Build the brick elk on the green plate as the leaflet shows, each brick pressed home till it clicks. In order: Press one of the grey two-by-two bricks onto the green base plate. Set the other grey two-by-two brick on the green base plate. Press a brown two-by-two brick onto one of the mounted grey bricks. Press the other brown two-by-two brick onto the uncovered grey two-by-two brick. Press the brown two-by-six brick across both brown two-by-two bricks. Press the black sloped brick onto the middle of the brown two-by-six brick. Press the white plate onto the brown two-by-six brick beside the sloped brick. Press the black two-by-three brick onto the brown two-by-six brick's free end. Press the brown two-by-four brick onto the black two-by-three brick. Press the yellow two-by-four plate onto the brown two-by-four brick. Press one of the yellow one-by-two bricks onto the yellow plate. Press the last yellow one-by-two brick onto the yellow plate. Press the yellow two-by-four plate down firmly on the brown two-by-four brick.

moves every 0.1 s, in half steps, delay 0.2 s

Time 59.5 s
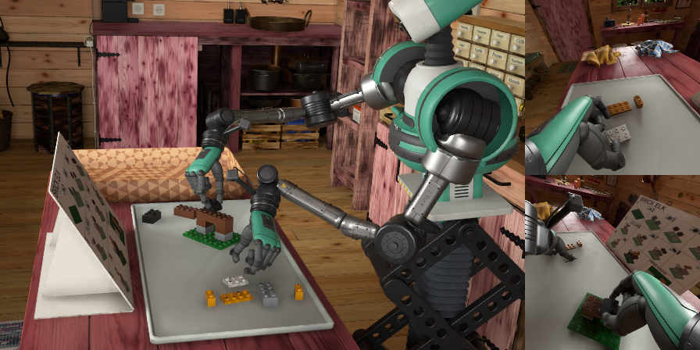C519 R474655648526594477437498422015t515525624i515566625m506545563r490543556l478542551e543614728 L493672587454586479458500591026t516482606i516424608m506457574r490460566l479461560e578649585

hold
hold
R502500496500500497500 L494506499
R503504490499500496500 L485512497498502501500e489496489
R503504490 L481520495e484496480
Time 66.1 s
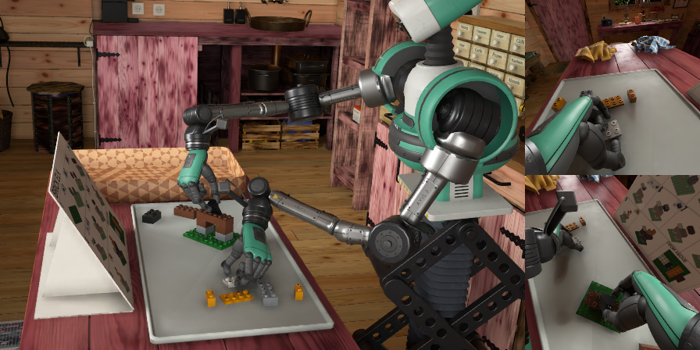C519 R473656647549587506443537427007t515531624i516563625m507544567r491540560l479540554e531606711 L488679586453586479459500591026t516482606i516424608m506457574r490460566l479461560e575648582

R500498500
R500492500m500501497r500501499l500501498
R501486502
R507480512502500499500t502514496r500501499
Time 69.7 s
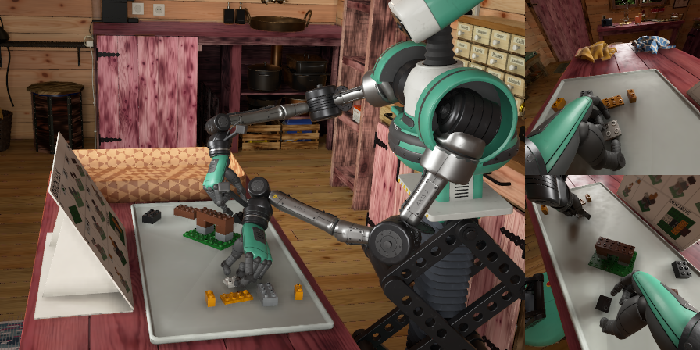C519 R487667677554584494442531424029t515516624i515577626m506544574r490541566l479539560e549611736 L488679586453586479459500591026t516482606i516424608m506457574r490460566l479461560e575648582

R500500510467502510500
R500500510468504508500
R500500510469504506500e519508511
R499500506481502505500
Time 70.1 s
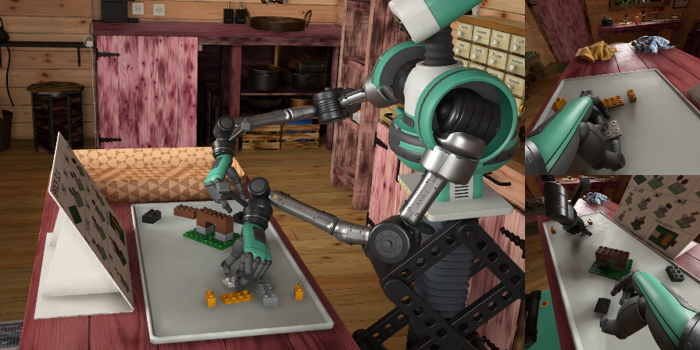C519 R487667678548584473440509421029t515516624i515577626m506544574r490540566l478539560e555613739 L488679586453586479459500591026t516482606i516424608m506457574r490460566l479461560e575648582

R498500501492500503500
R500500500
hold
R502500499
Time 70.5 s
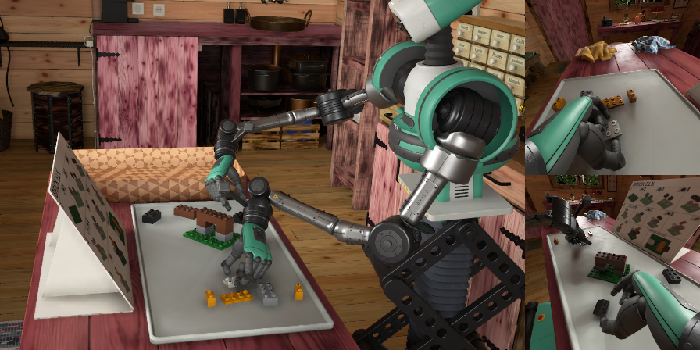C519 R487667679545582465439500421029t515516624i515577626m506544574r490540566l478539560e556614740 L488679586453586479459500591026t516482606i516424608m506457574r490460566l479461560e575648582

R505504491500496500500
R510512484499490498500
R513520485
R513526487t500503500i500497500
R511524491t500505500i500495500
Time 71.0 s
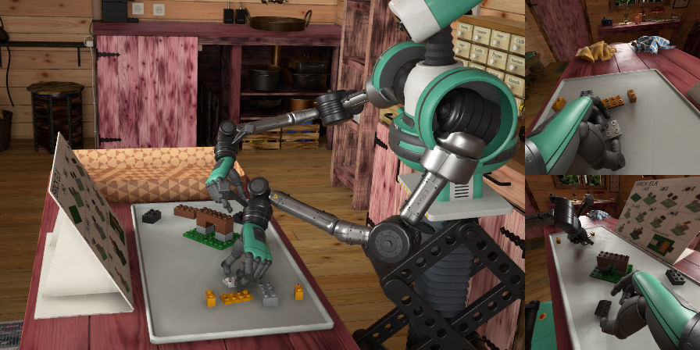C519 R488669677547582467442500418029t515516624i515577626m506544574r490540566l478539560e555615738 L488679586453586479459500591026t516482606i516424608m506457574r490460566l479461560e575648582

R508518494t500505500i500494500
R505510496t500504500i500494500
Rt500504500i500494500
Rt500504500i500494500
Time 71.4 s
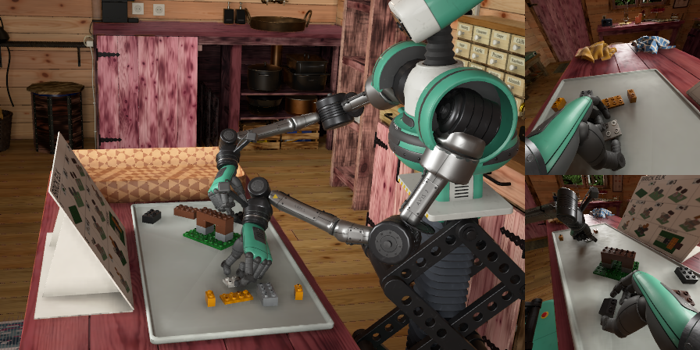C519 R490673675547582467442500418022t515521624i515572626m506544574r490540566l478539560e556617738 L488679586453586479459500591026t516482606i516424608m506457574r490460566l479461560e575648582

R500500500t500504500i500494500
Rt500503499i500495499
Rt501512497i502487496m500500497r500501498l500500498
Rt502520494i503480493r500500497l501500497
Rt502523493i503479492m500500497r500500497
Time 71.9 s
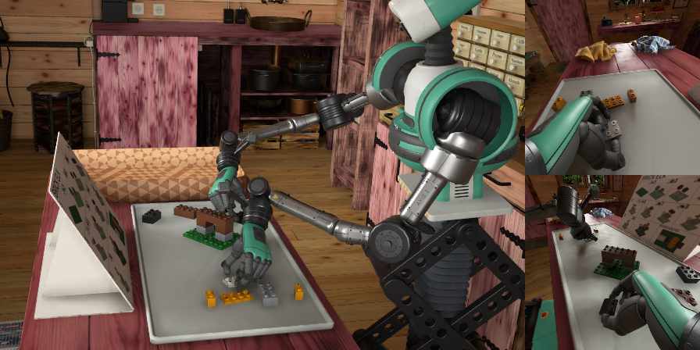C519 R490674675547582467442500418017t515523624i515566626m506544574r490540566l478539560e556617738 L488679586453586479459500591026t516482606i516424608m506457574r490460566l479461560e575648582

R500498500t502524493i503478492m500500497r500500497l501501497
R500492500m500500497r500500497
R500486500m500500497r500500497l500500498
R498474497m500500497r500501497l500500498
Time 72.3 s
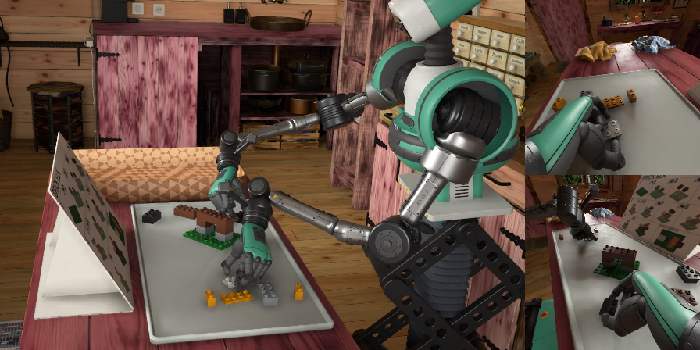C519 R490674675547582467442500418015t515525624i515565625m507544570r490540562l479540556e556617738 L488679586453586479459500591026t516482606i516424608m506457574r490460566l479461560e575648582

R495462491
R487448477500502500500m500500497r500501497l500501498
R476440460
R467440442500504500500m500500497r500501498l500501498
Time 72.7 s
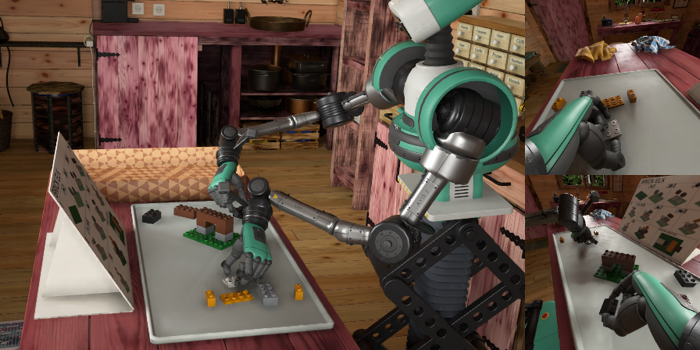C519 R489668674547582467442500418015t515525624i515565625m507544567r490541559l479540553e555615739 L488679586453586479459500591026t516482606i516424608m506457574r490460566l479461560e575648582

R461444431
R459456425500504500500
R456466425498504501500m500501499r499501499l500501499e453492453
R463480433
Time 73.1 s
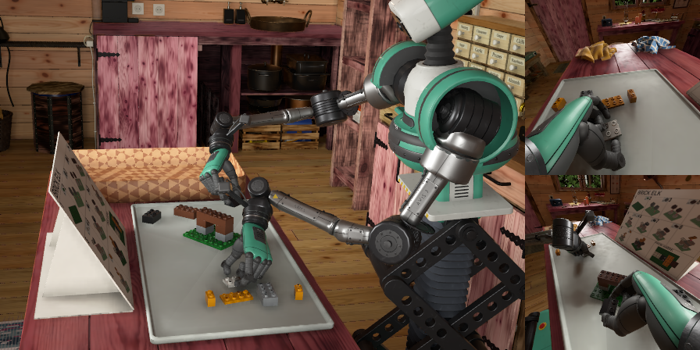C519 R482656662547582466441500419015t515525624i515565625m507544563r490542556l478541551e547614732 L488679586453586479459500591026t516482606i516424608m506457574r490460566l479461560e575648582

R470492445500504500500
R480506462
R490514480
R497510492
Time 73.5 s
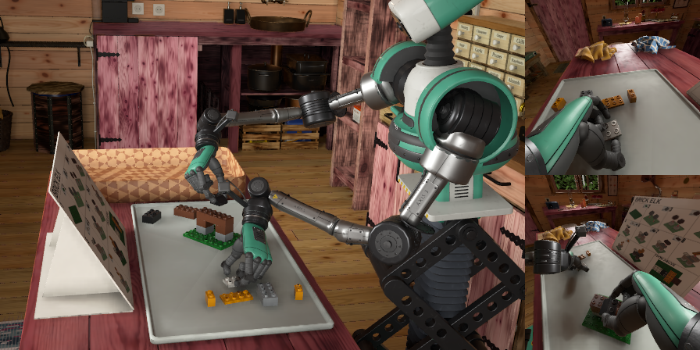C519 R475652649546581464439500421015t515525624i515565625m507545563r489543556l478542551e540613723 L488679586453586479459500591026t516482606i516424608m506457574r490460566l479461560e575648582

R499504498498500501500
hold
hold
R503504498t501526492i504476491
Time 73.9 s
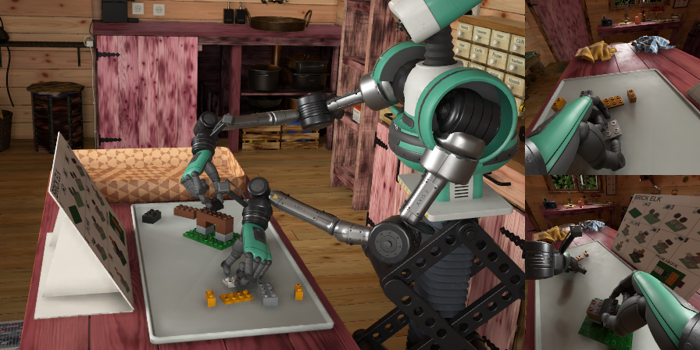C519 R474654647546581464439500421015t515525624i515565625m507545563r489543556l478542551e540614722 L488679586453586479459500591026t516482606i516424608m506457574r490460566l479461560e575648582

R503510495499500498500t502528491i505474490
R502512496
R502510499i503473489
R500508500t505527491
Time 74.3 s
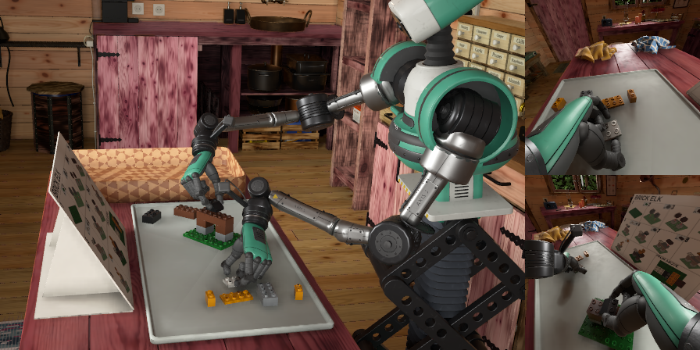C519 R474656647546581463439500421015t514525624i519565626m507545563r489543556l478542551e540615721 L488679586453586479459500591026t516482606i516424608m506457574r490460566l479461560e575648582

R500508500t507527491
R501514502
R503518500
R503520500
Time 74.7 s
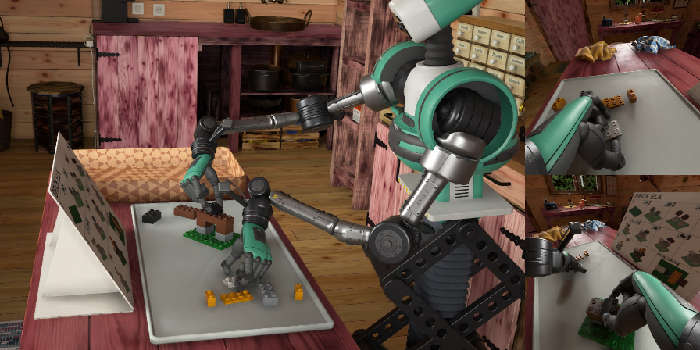C519 R474657647546581463439499421015t515525624i515565625m507545563r489543556l478542551e540615721 L488679586453586479459500591026t516482606i516424608m506457574r490460566l479461560e575648582

R503522500
R503526500
R503528500
R504528499
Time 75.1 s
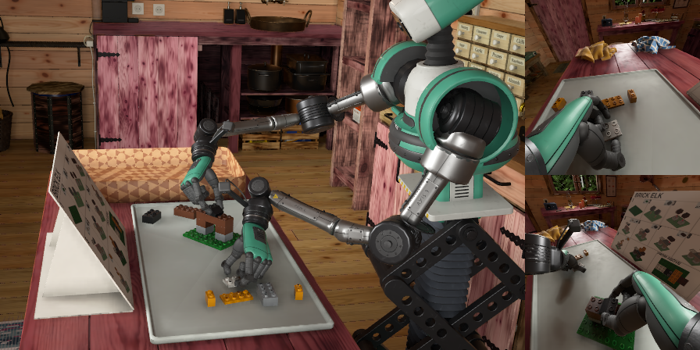C519 R474658647546581463439498421015t517525624i516565625m507545563r489543556l478542551e540616720 L488679586453586479459500591026t516482606i516424608m506457574r490460566l479461560e575648582

hold
hold
hold
R504514499t500527491i504475490 Lt500498500i500503500
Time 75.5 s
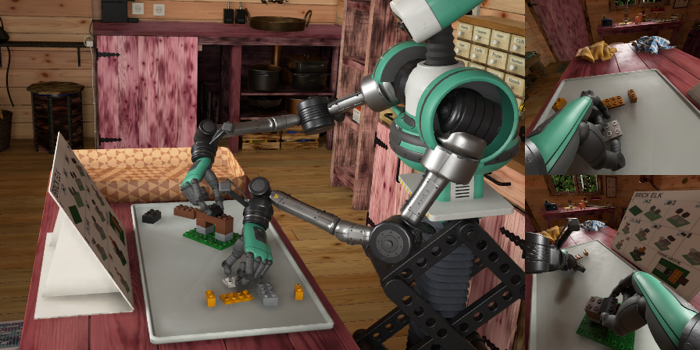C519 R474659647546580462439498421015t518525624i516565625m507545563r489543556l478542551e540616720 L488679586453586479459500591026t516482606i516424608m506457574r490460566l479461560e575648582

R504506499t499519495i502482494 Lt501496500i501505500
R504502499t499506499i499493499 Li501505500
R504498499t499500500i497500500 Lt501497500i501505500
Rt500499500i499501500 Lt500498500i500505500
R501498502t501498500i500501500 Li500505500
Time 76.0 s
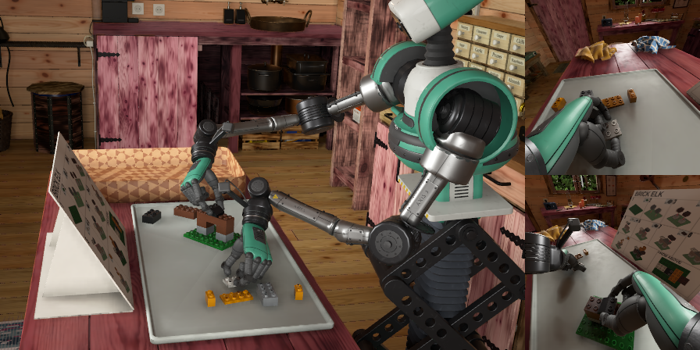C519 R474659646546581463439499421017t518524624i517566626m507545563r489543556l478542551e540616721 L488679586453586479459500591020t517478606i517429608m506457574r490460566l479461560e575648582

R500494500t501498500i500501500 Lt500497500i500505500
R500486500t500495500i500506500m500500502r500499502l500499501 Lt500496500i500505500
R500476500t498495500i499507500m500499506l501497503 L502494499t501496500i501505500
R498470501t498500500i499503500m500498507r500500505l501497504 L501486502t501496500i501505500
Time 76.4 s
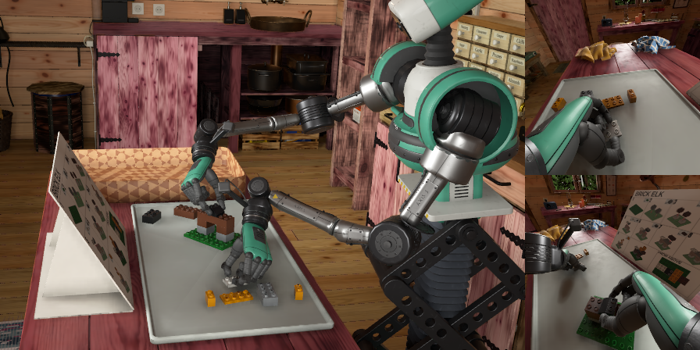C519 R474658647547581463439500421020t518521624i516568626m507545563r489543556l478542551e540616721 L488679586453586479459500591014t517475606i518436608m507457574r490460566l479461560e575648582

R488470507500506500500t498497500i499505500m500499507r500499504l501499505 L500478510500504500500t500496500i500505500
R477476516500512500500t498498500m500500505r500499507l501500503 L498472520500510500500t500496500i500505500
R467484526500522500500m500500504 L496468534500520500500t500496500i501505500
R462490530500532500500r500499503l500500502 L495468545500528500500t500496500i501505500
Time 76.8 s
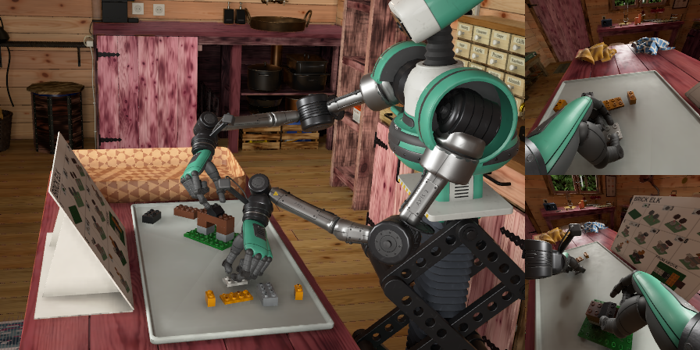C519 R473652648545581462436500423026t516518625i515575626m507543571r490541561l478539556e540613722 L488676587453586480461500592006t518470606i518442608m507457574r490460566l479461560e574648582

R459496532500536500500r500500502e511490524 L495468555500534500500t500496500i501505500
R458500533498538501500l500500502 L493470559501536502500t500496500
R456504532498538501500 L491470560501538502500t500496500
R456508532500538500500l501500501 L491474560500538500500t500496500
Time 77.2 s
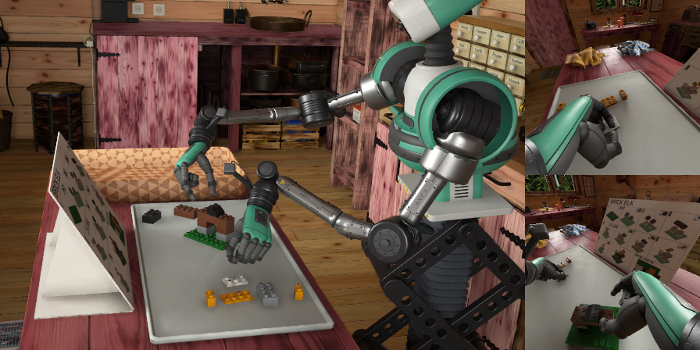C519 R464651653536581453421500438029t515516625i515577626m507543574r490540566l478539558e542612727 L487669597450586490480500598000t518465607i519448608m507457574r490460566l479461560e574648582

R456508532500538500500l501500501 L493474562500538500500t500496500e492498493
R458508531500538500500 L491476563502540499500t500495500
R459512529500538500500 L491478563502540499500t500495500
R458512531498538501500 L491478563501538502500t500498498i500503498m500500499r500500499l500500499
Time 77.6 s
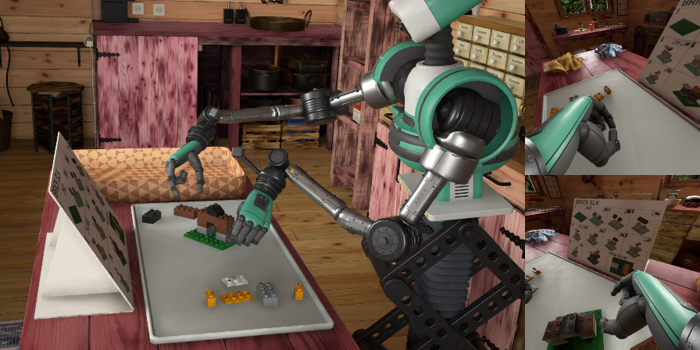C519 R455652660522580445407500462029t515516625i515577626m507543574r490540566l479539559e544612729 L485664611449586504508500600000t518461607i520448608m507457574r490460566l479461560e573647581

R461516531498538501500 L492480565501538502500t500498498m500500497r500500497l500500497
R459516529500538500500 L491482563501538502500
R461520528501538502500e496492501 L489484564502538499500m500500497r500500497l500500497e484492500
R461522525501538502500 L490488561502536499500m500500497r500499498
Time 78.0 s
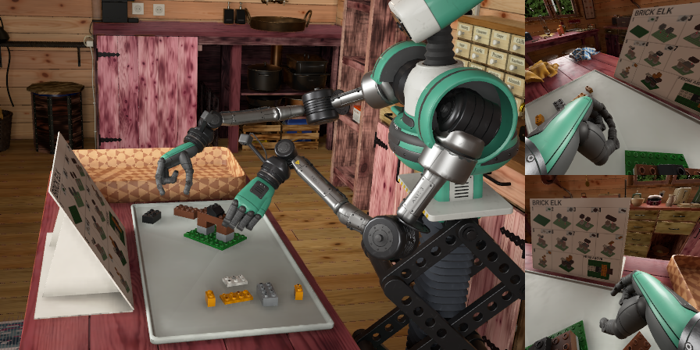C519 R445655666507580440401500489029t515516625i515577626m507543574r490540566l479539559e544612730 L484660625452586518535499594000t517460607i519449608m507457572r490460564l479461558e572647582

R464526526500538500500 L492494555500532500500r500499498l500499498
R469530522500536500500 L494498548501528502500
R475530517500532500500 L496504534501520502500
R483528511500526500500 L498510520500512500500
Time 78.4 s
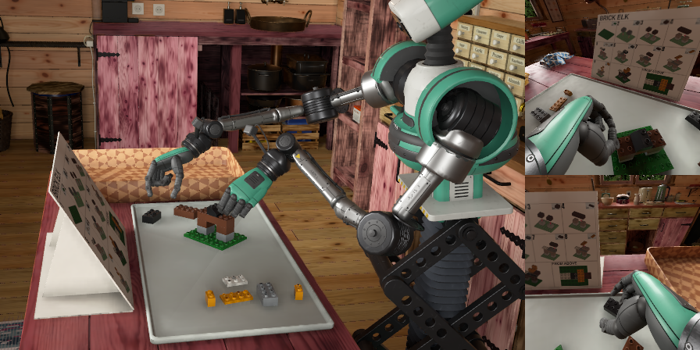C519 R437660671491580440401500516029t515516625i515577626m507543574r490540566l479539559e543612729 L482658637458586529556499583000t517460607i519449608m507457569r490459561l478460555e569645583

R492526506500518500500 L499508508500506500500t501498499
R495520504500512500500 L500504503i501502499
hold
R500504500
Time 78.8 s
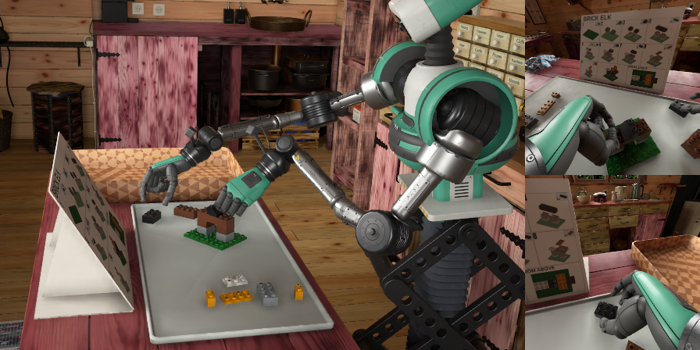C519 R433666674481580443405500532029t515516625i515577626m507543574r490540566l479539559e543614726 L481660641461586533563499578000t517460607i519449608m507457569r490459561l478460555e569645583

hold
Lt500499499
L502498499i500501499
L503492490500498500500t499505501i499495500m500500501r500500501l501501501
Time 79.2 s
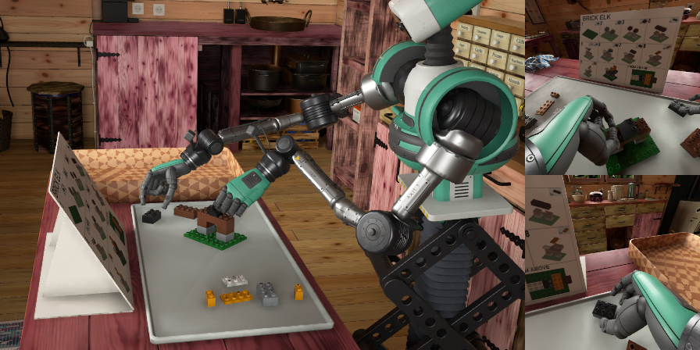C519 R433667674480580443406500533029t515516625i515577626m507543574r490540566l479539559e543615726 L481660641461586533563499578000t518460607i520449608m507457569r490459561l478460555e569645583

L504486482500496500500t499513501i498483501m500500504r500500502l501501503
L507488469500488500500t499519500i498478500m500500505r500502503l500501504
L511494456500478500500t498517500i497481500r500501503
L514498446500468500500t500510499i498490499e509506493
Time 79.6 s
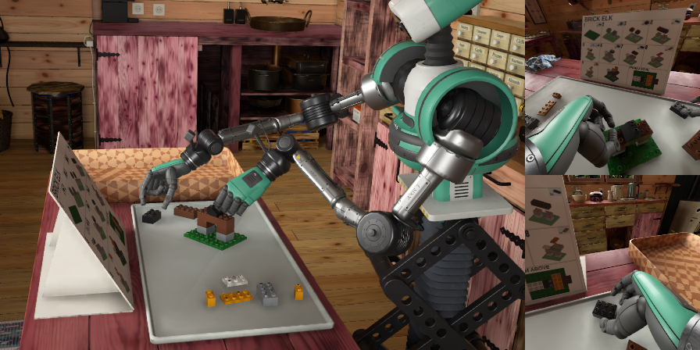C519 R433667674480580443406500533029t515516625i515577626m507543574r490540566l479539559e543615726 L482658639460586532561499579006t517469607i519438608m507457571r490459562l479461557e570646582

L515502438500462500500r500500502e509506493
L515508435500462500500r500499501e511506494
R500498500 L515512435499462498500r500499501e513506495
L515512435499462498500
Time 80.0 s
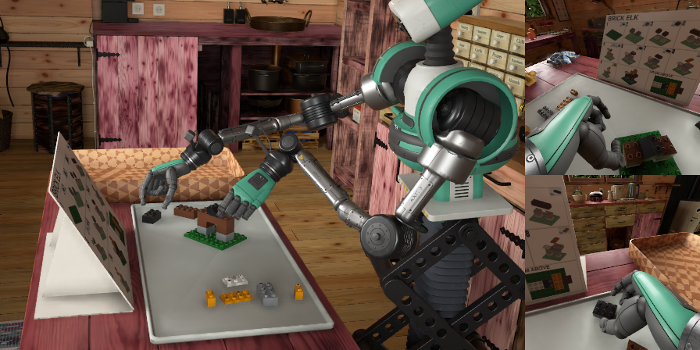C519 R433667674480580443406500533029t515516625i515577626m507543574r490540566l479539559e543615726 L484658627453586523542499591026t516482606i516424608m507457574r490460565l478461559e572647580

L516514436499460498500
L516516436499460498500
L515518438498462501500
L513520436498462501500
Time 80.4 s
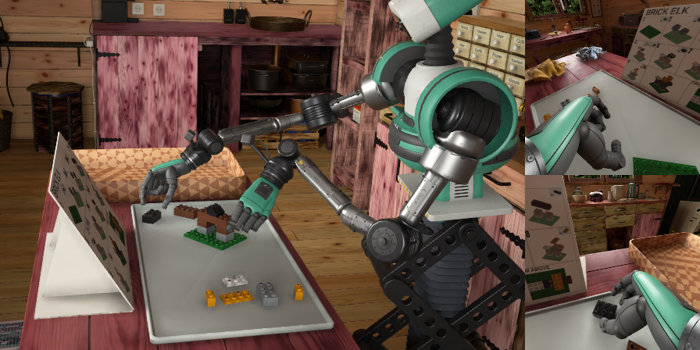C519 R433667674480580443406500533029t515516625i515577626m507543574r490540566l479539559e543615726 L487661613450586509515499599027t517482606i516424608m507457574r490460566l478461559e575648580

L515522438499462498500e505502496
L513522439499462498500e500500497
L513526442499462498500e507502505
L510526451500466500500e510504515
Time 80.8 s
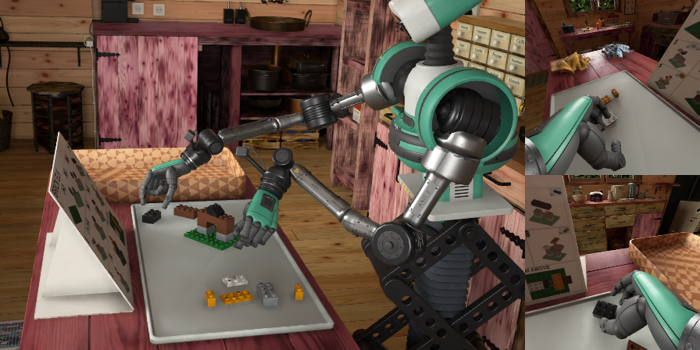C519 R433667674480580443406500533029t515516625i515577626m507543574r490540566l479539559e543615726 L490665599449586495488499599027t517482606i516424608m507457574r490460566l478461559e576649579

L509526463500472500500e508504517
L506522475500482500500e506502511
L503518485499488498500
L502510493
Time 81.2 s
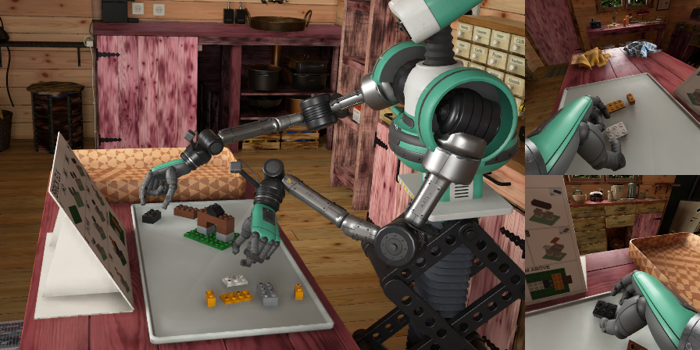C519 R433667674480580443406500533029t515516625i515577626m507543574r490540566l479539559e543615726 L492670589452586483466499594027t517482606i516424608m507457574r490460566l478461559e578650582

hold
hold
hold
L492506499500502503500
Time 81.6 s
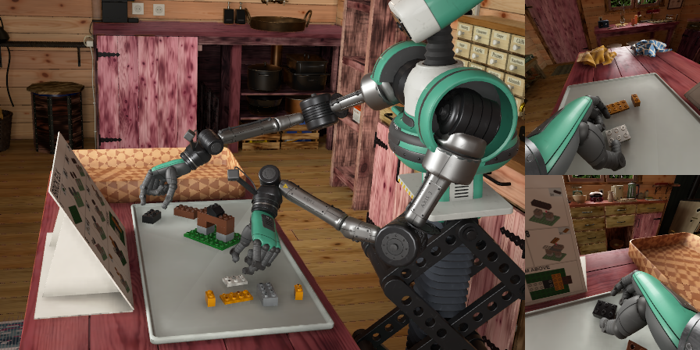C519 R433667674480580443406500533029t515516625i515577626m507543574r490540566l479539559e543615726 L492672588453586481463500593027t517482606i516424608m507457574r490460566l478461559e578649582

L484514500
L482522496e488496491
L483526495e487496490
L487524493
L492518496t500498500i500503500
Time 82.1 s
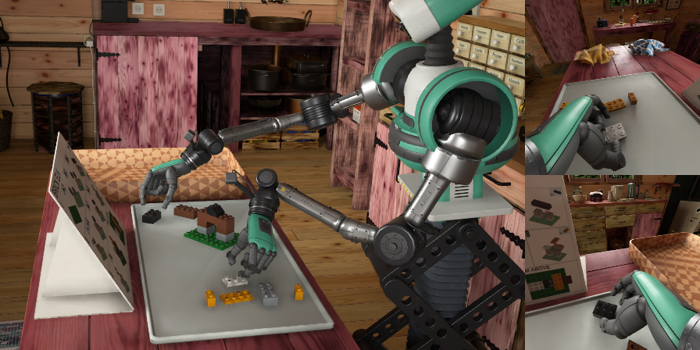C519 R433667674480580443406500533029t515516625i515577626m507543574r490540566l479539559e543615726 L489676587451585481464500593027t517482606i516424608m507457574r490460566l478461559e576649581

L496510498t500495500i500505500
hold
Li500505500
L500500500i500505500
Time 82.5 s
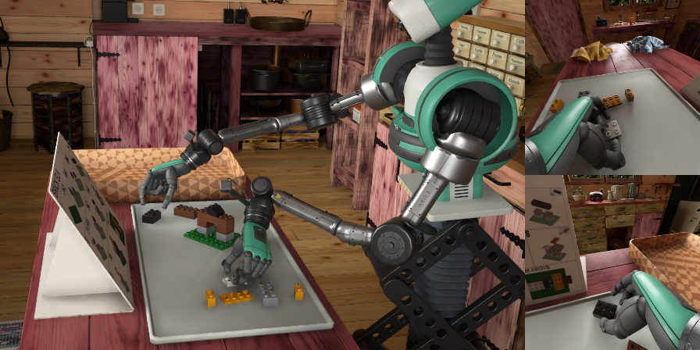C519 R433667674480580443406500533029t515516625i515577626m507543574r490540566l479539559e543615726 L488679587452585481464500593022t517479606i517427608m507457574r490460566l478461559e576649581

Li500505500
Lt500504500i501505500
Li501505500
Li501505500
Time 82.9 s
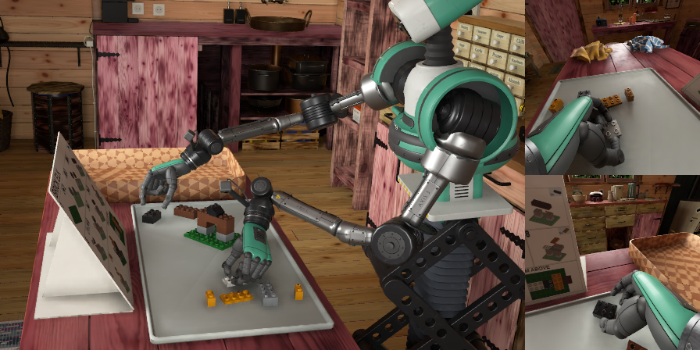C519 R433667674480580443406500533029t515516625i515577626m507543574r490540566l479539559e543615726 L487679587452585481464500593017t517477606i517433608m507457574r490460566l478461559e576649581

Li501505500
Li500505500
Li500505500
Li500505500
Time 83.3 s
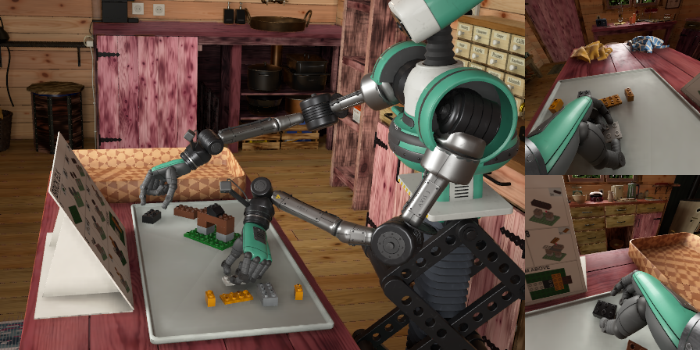C519 R433667674480580443406500533029t515516625i515577626m507543574r490540566l479539559e543615726 L487679587452585481464500593018t517481606i518439608m507457574r490460566l478461559e576649581

Li501505500
Li501505500
Lt500499500i500501500
Lt500495499i500502498r500500499
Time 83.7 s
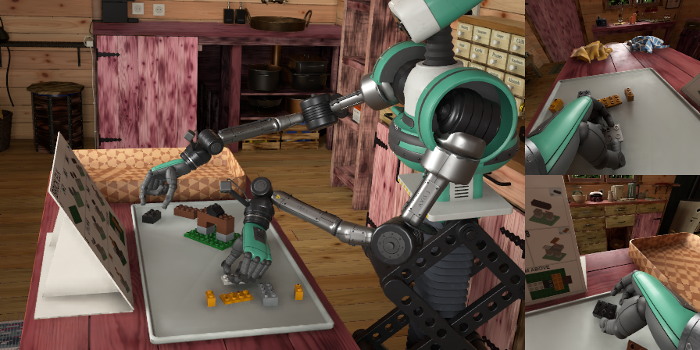C519 R433667674480580443406500533029t515516625i515577626m507543574r490540566l479539559e543615726 L487679587452585481464500593015t517481606i519445608m507457574r490460566l478461559e576649581

Lt500496500i500502500r499500500
Lt500495500
Lt501496501
Lt501495500
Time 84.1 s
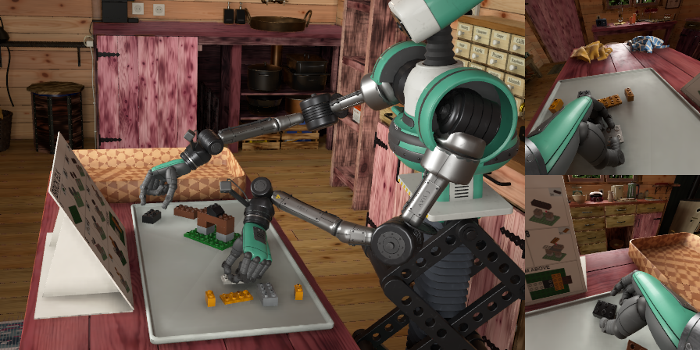C519 R433667674480580443406500533029t515516625i515577626m507543574r490540566l479539559e543615726 L487679587451585481464500593009t516477606i519448607m507457574r490460566l478461559e576649581

L500498500t500498500
L500494500t500497499i501504498r500500499
L501486504500502500500t500493497i501507495m500500497r500500497l501500497
L500476513500506500500t501491496i502509494
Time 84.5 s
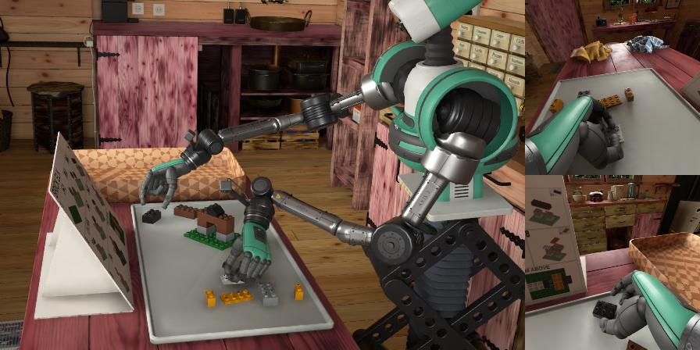C519 R433667674480580443406500533029t515516625i515577626m507543574r490540566l479539559e543615726 L488679587452586481464500593004t517472606i519449608m507457574r490460566l478461559e576649581

L499468524500512500500t500500501i499497502m499500501r500500501l500500501
L496466537500520500500t500498502
L495468545500528500500t500497502
L494468553500534500500
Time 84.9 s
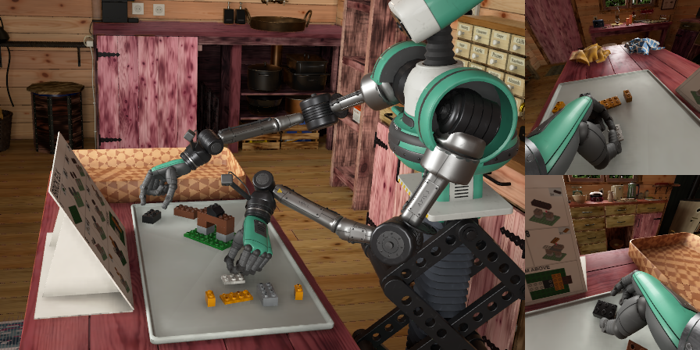C519 R433667674480580443406500533029t515516625i515577626m507543574r490540566l479539559e543615726 L487674590451586485469500595000t518467605i520452606m506457572r490460564l478461558e575648582

L494470558500536500500t500496500
L494472561500538500500t500495500
L493472562500538500500t500495500e493496495
L493474562501536502500t500495500e491496495
